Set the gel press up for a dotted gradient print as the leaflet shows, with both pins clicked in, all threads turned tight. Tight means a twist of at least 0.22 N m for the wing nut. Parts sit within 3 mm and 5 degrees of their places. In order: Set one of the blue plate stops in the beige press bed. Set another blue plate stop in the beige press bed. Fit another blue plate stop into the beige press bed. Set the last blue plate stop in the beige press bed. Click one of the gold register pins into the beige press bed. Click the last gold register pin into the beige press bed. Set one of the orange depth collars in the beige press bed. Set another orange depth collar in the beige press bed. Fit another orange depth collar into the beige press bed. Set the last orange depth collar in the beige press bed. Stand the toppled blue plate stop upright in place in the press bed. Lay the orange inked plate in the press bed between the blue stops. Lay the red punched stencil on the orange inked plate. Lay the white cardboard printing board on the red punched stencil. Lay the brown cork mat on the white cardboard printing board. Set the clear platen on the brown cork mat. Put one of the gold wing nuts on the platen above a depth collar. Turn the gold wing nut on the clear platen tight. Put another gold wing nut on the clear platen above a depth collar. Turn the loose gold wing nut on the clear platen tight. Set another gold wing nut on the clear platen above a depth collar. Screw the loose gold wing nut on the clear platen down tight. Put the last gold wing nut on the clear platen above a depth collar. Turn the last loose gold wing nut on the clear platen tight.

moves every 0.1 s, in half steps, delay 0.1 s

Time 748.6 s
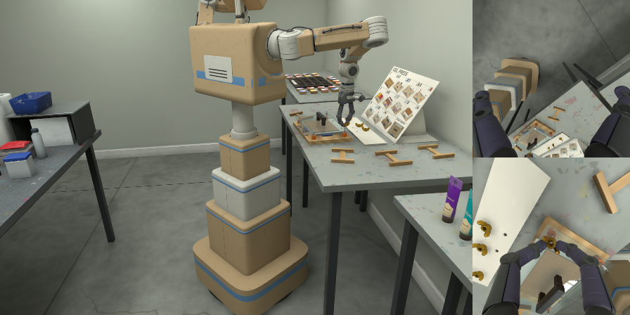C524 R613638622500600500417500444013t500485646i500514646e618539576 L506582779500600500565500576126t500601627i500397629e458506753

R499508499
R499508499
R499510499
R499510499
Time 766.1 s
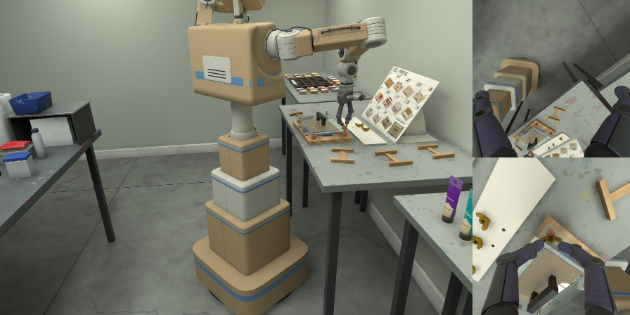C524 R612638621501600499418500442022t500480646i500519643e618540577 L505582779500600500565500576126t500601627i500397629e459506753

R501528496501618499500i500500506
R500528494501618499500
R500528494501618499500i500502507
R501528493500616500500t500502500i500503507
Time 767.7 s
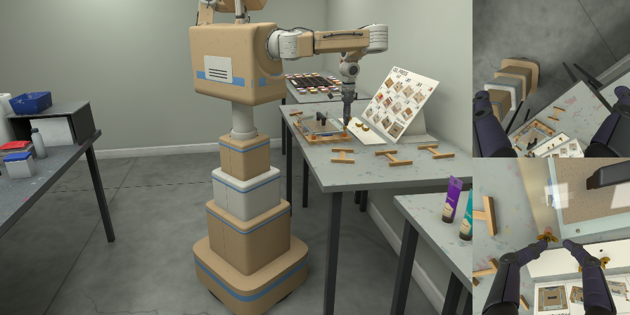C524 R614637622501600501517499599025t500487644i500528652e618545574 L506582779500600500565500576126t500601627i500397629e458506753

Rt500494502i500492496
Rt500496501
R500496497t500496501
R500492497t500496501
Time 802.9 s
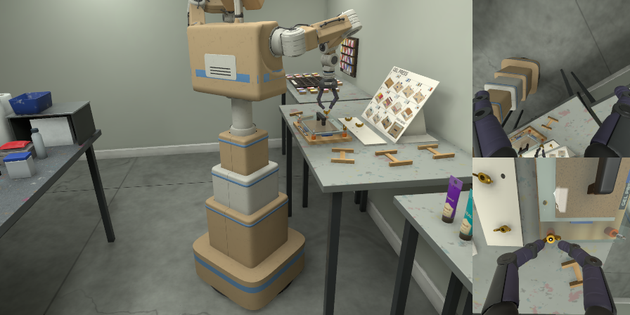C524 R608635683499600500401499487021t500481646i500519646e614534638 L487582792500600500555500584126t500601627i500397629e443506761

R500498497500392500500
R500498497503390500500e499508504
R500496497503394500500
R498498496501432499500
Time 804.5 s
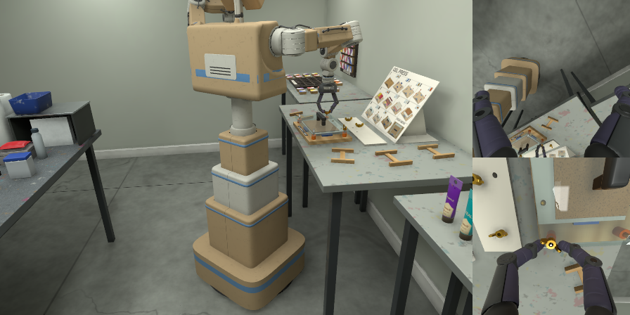C524 R608641683500600500401500511022t500481646i500519647e616544637 L487582792500600500555500584126t500601627i500397629e443505761

R498498496501614501500
R498498496501610501500t500501500e501514496
R498498496500612500500e497504506
R499498499500612500500
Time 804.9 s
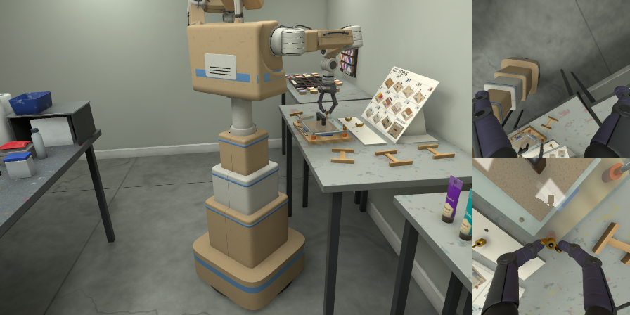C524 R608641683500600500438500578022t500481646i500519647e617548635 L487582792500600500555500584126t500601627i500397629e443505761

R499498499500614500500e497502503
R500498497501612501500e499498507
R498498496500610500500
R497498497501612501500e499498504
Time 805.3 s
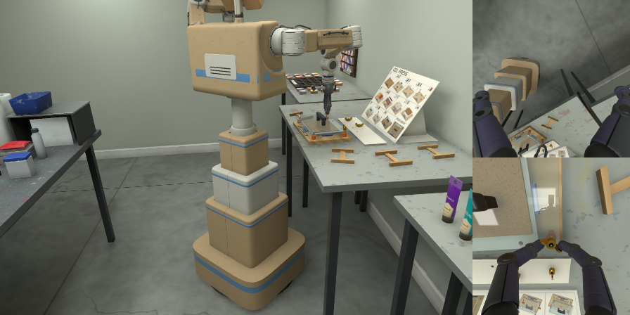C524 R608641683500600500513500599022t500481646i500519647e617549635 L487582792500600500555500584126t500601627i500397629e443505761

R500496497500602500500t500501499
R499474499501552499500
R499458499501490499500e500458503
R500466497500436500500e495448509
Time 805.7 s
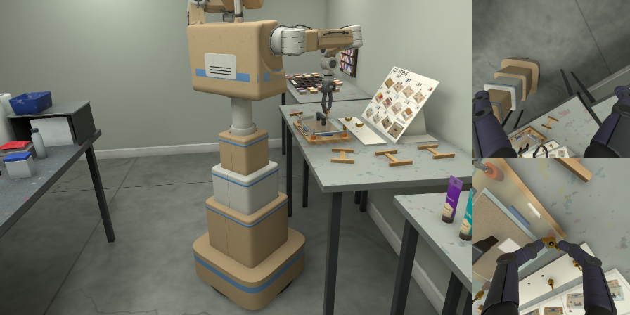C524 R608638683501600500560499580022t500481646i500519647e617548635 L487582792500600500555500584126t500601627i500397629e443505761

R500486497500404500500e493460510
R500496497500388500500e496480507
R500498497500384500500t500500501
R498498496500386500500
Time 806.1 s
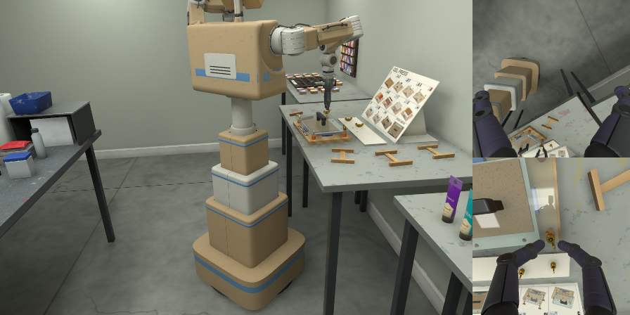C524 R608635683501600501497499600021t500481645i500518647e616539636 L487582792500600500555500583126t500601627i500397629e443505761

R498498496500386500500
R500496497499386499500
R500498497499386499500
R500498497500386500500e489478512
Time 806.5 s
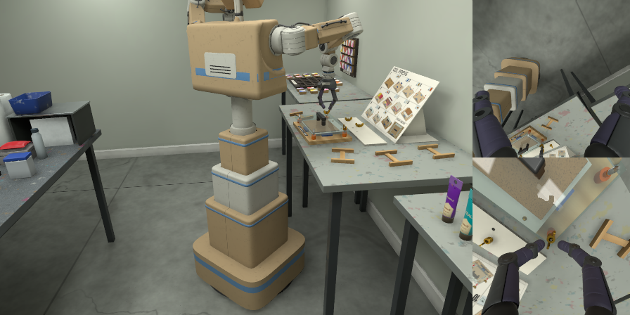C524 R608635683500600500426500567021t500481646i500518647e615537637 L487582792500600500555500584126t500601627i500397629e443505761

R500498497500386500500
R500496497500386500500e496496504
R500496497500384500500
R501498496500386500500e499508504
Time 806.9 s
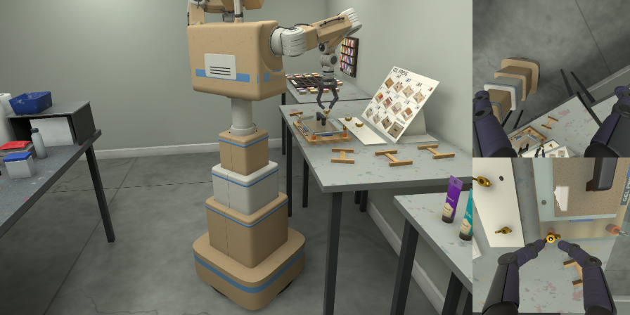C524 R608635683500600500400500492021t500481646i500518647e614533638 L487582792500600500555500584126t500601627i500397629e443505761

R500498497501386499500
R498498496500386500500e499506504
R498498496500392500500
R500498497500430500500
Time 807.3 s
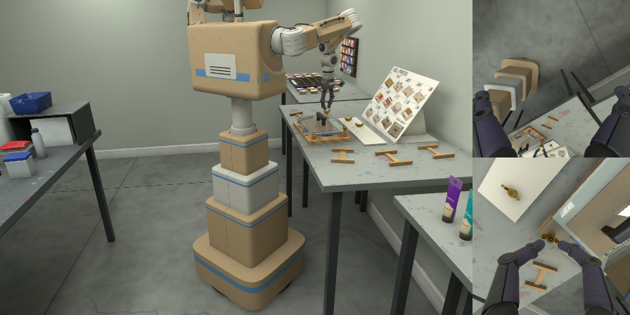C524 R608635683500600500437500423021t500481646i500518647e614533638 L487582792500600500555500584126t500601627i500397629e443505761

R500498497501472499500
hold
hold
R500518497500484500500e503530503 Le510508498
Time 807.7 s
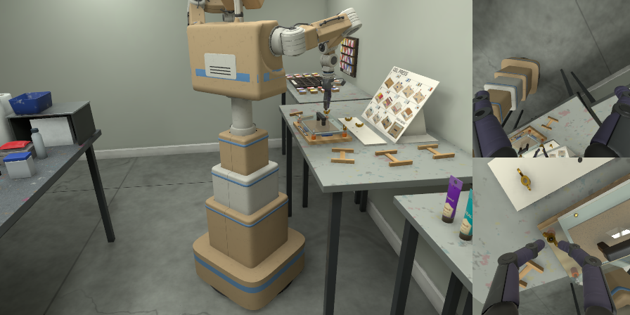C524 R608635683500600501455501411021t500481646i500518647e614533639 L487582792500600500555500584126t500601627i500397629e443505761

R500538497500478500500e503544506
R500532497500520500500
R500508500500574500500
R498500496500604500500
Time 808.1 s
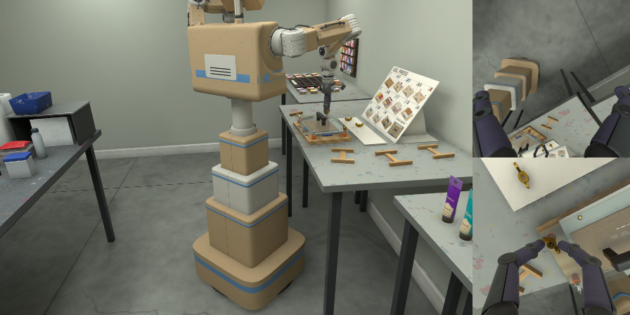C524 R608641683500600500450500413021t500481646i500518647e614539639 L487582792500600500555500584126t500601627i500397629e443506761

R498498496501612501500
R499498499503610500500
R499498499500612500500t500500499
R500498497500612500500e500510503
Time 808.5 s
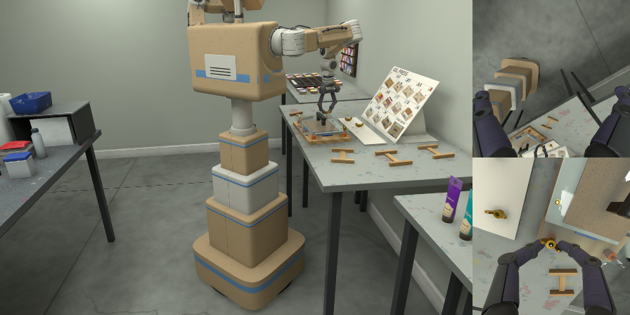C524 R608641683500600501403501474021t500481647i500518647e616543637 L487582792500600500555500584126t500601627i500397629e443506761

R500498497500610500500
R499498499500612500500
R500498497501612501500
R500498497501610501500e501514499
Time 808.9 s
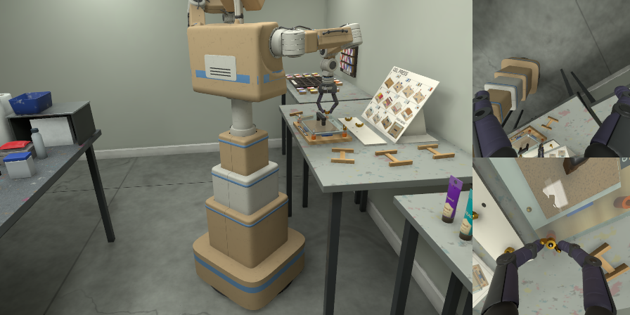C524 R608641683500600500414500551022t500480646i500519647e616547636 L487582792500600500555500584126t500601627i500397629e443506761

R498498496500610500500e497500500
R498496496500612500500t500501500e497494506
R500496497500614500500
R499498499501612501500e499502504
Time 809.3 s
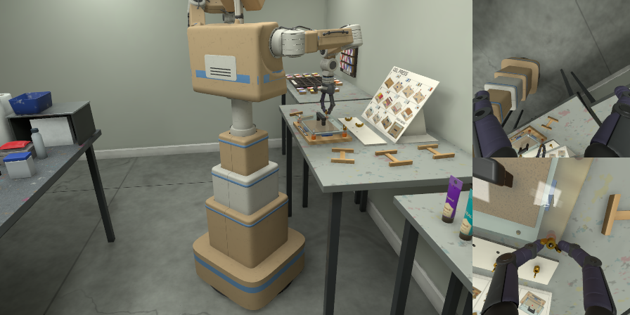C524 R608641683500600500475500597022t500480646i500519647e617547636 L487582792500600500555500584126t500601627i500397629e443506760

R497498497501612501500
R497496497500612500500e499510501
R500494497500600500500t500502500
R499476499500550500500e497480503
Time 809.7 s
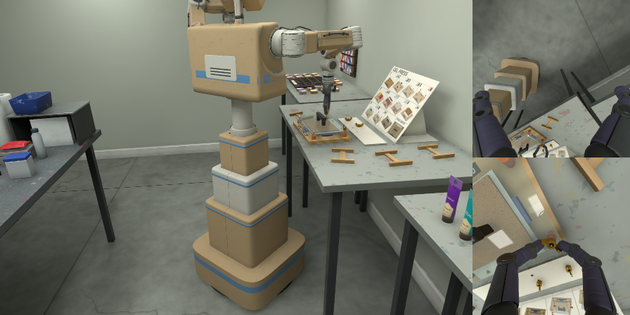C524 R608641683500600500551500586022t500481646i500519647e617549635 L487582792500600500555500583126t500601627i500397629e443506760

R500460497500494500500e499458504
R499466499500440500500e497460506
R498486496500408500500e495478506
R500496497500396500500t500499500e497482506
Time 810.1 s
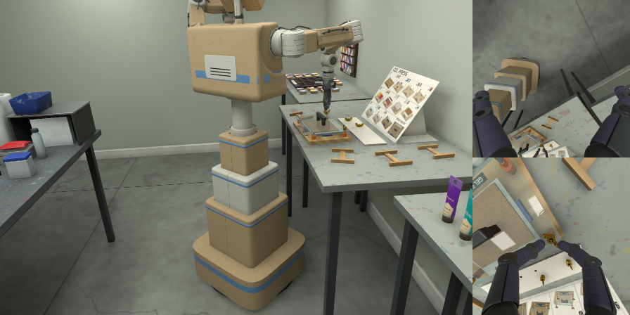C524 R608636683500600500540500592020t500482646i500518647e617544635 L487582792500600500555500584126t500601627i500397629e443506761

R500498497500394500500
R498498496500396500500
R500498497500396500500
R500496497500396500500
